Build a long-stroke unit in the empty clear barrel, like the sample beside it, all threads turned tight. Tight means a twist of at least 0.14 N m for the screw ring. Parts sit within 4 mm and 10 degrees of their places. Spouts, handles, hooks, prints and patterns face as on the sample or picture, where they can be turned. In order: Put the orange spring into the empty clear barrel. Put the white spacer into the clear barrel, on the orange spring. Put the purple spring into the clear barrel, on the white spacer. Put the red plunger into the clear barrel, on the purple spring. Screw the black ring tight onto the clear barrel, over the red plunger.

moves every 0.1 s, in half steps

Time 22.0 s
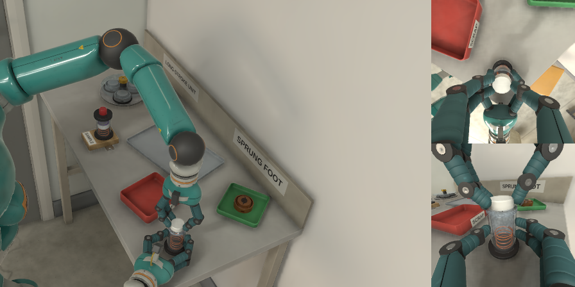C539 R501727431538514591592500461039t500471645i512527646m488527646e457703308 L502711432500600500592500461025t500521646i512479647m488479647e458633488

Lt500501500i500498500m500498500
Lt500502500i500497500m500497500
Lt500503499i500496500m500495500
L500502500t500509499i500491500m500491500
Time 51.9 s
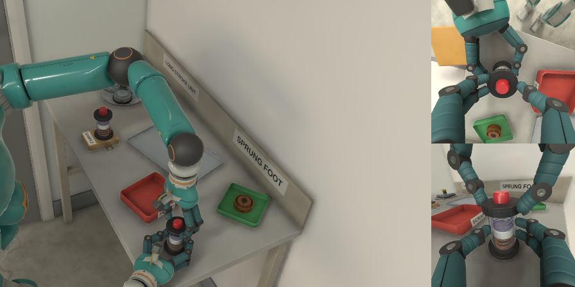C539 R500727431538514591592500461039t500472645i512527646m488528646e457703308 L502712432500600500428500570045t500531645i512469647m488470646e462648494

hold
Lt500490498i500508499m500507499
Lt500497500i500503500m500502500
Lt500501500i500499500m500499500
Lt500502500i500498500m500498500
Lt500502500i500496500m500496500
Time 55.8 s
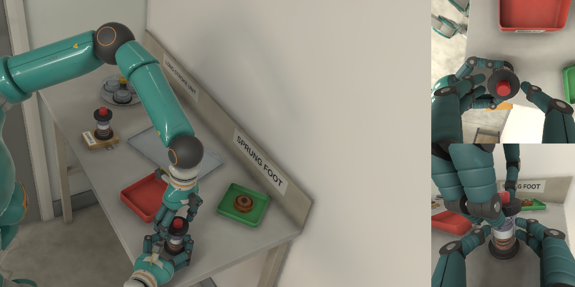C539 R501727431538514591592500461039t500472645i512527646m488528646e457703308 L502714431500600500568500573060t500539646i512462647m488462646e457627483

L500500500500486500500
hold
hold
Rt500512497i500491498m500492499 Lt500496500i500504500m500504501
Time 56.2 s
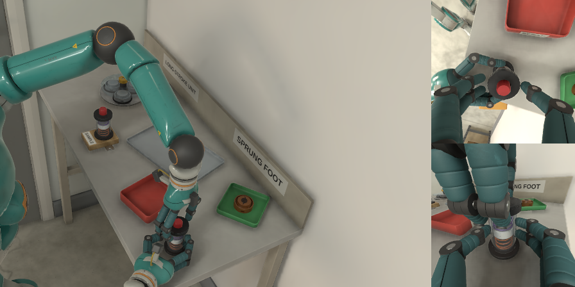C539 R501727431538514591592500461039t500472645i512527646m488528646e457703308 L502713431500600500563500578060t500539646i512462647m488462646e456627483

Rt500519494i500485496m500486497 Lt500492500i500507500m500507501
Rt500524491i500481494m500482495 Lt500493499i500505499m500505500
Rt500524491m500481495 Lt500499500i500503500
Ri500481495 Lt500501500i500505500m500505500
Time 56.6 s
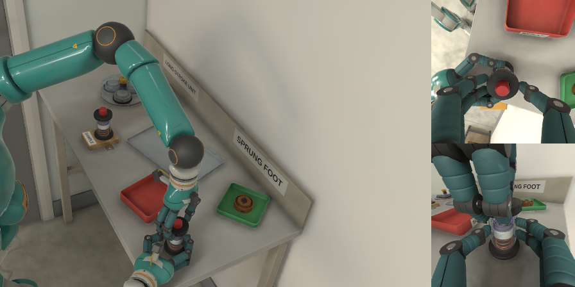C539 R500727431538514591592500461037t500473645i512527646m488527646e457703308 L502713431500600500563500578050t500534645i512467647m488467646e456627483

Li500500501
Lm500505500
Lt500491499i500505499m500504499
Lt500482496i500513497m500510498
Lt500474492i500519494m500517495
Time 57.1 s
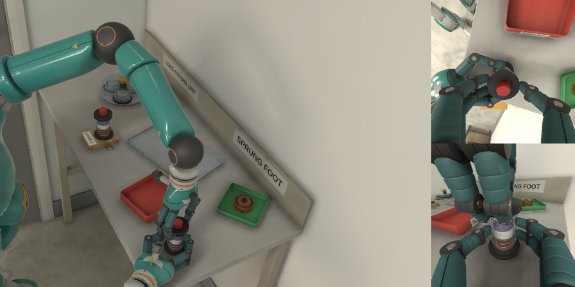C539 R501727431538514591592500461037t500473645i512527646m488527646e457703308 L502714431500600500563500577047t500534646i512469647m488470647e456627483

L500500500500504500500i500518495
L500500500500526500500t500476493i500519495m500519495
L500500500500552500500
L500500500500578500500t500477493m500518495
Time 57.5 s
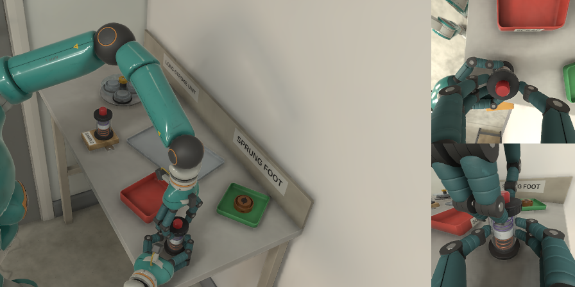C539 R501727431538514591592500461037t500473645i512527646m488527647e457703308 L502714431500600500577500564045t500532645i512470646m488470646e457628484

L500500500498596501500
L500500500498602501500e507518512
L499500498500604500500t500478494i500518496
L499500498500606500500
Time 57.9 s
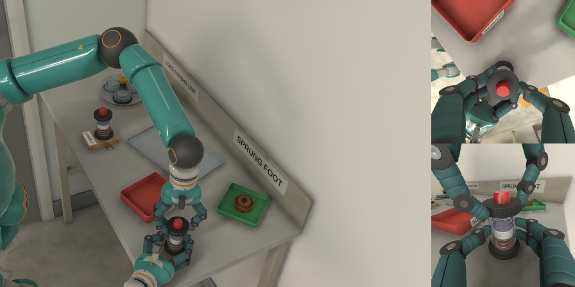C539 R501727431539514591592500461037t500473645i512527646m488527647e457703308 L502714431500600500600500495045t500532645i512470646m488471646e458632487

L500500500501604502500
L500502500501604502500m500517496
L500500497500604500500
L499500498498604501500e503514510
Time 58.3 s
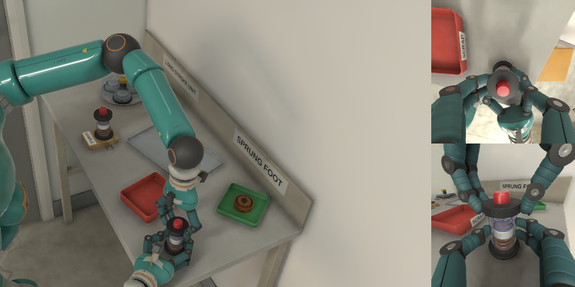C539 R501727431539514591592500461037t500473645i512527646m488527647e457703308 L502714431500600500568500427045t500532645i512470647m488470646e460637490

L499500498498604501500
L499500498500604500500
L499502498500606500500
L499500498498606501500
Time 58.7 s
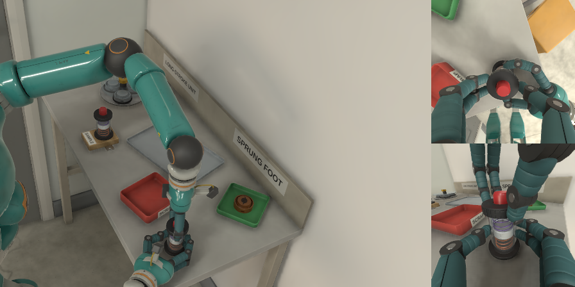C539 R501727431539514591592500461037t500473645i512527646m488527647e457703308 L502714431500600500497501400045t500532645i512469647m488470647e461641492

L499500498498604501500e504514505
L499502498500604500500
L499500498500606500500t500480494i500517495
L499500498500604503500
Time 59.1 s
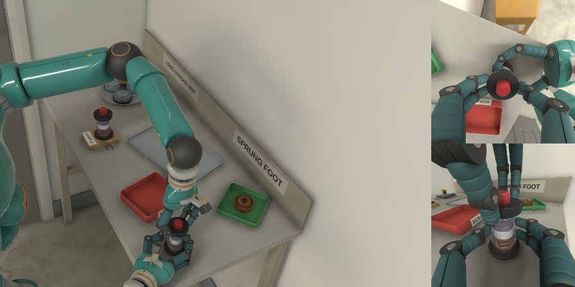C539 R501727431539514591592500461037t500473645i512527646m488527647e457703308 L502714431501600500427501431045t500532645i512469647m488470647e461644493

L499502498500604503500e502510503
L499500498498606501500
L499500498498606501500
L500502500501604502500
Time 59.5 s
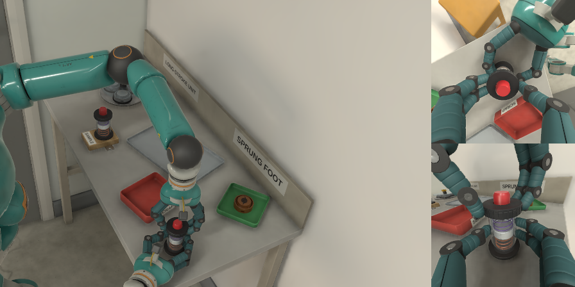C539 R500727431538514591592500461037t500473645i512527646m488527647e457703308 L502714432500600500400500502045t500532645i512469646m488470647e462647494

L499502498501602502500
L499500498498588501500e501506502
L499500498498568501500
L500502500500538500500t500478494i500517496m500518495
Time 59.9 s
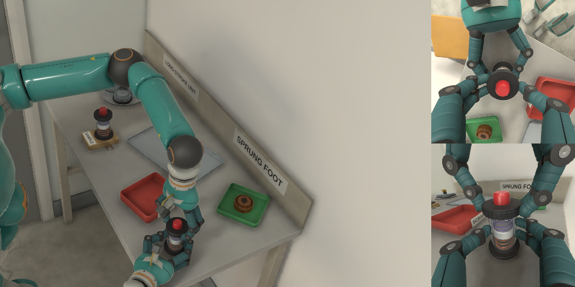C539 R500727431538514591592500461037t500473645i512527646m488527647e457703308 L502714432500600500421500562045t500532645i512470646m488470647e462649494

hold
L499500498
hold
Lt500483496i500513498m500513497
Lt500494499i500504499m500505499
Lt500501500i500499500m500499500
Lt500502500i500498500m500498500
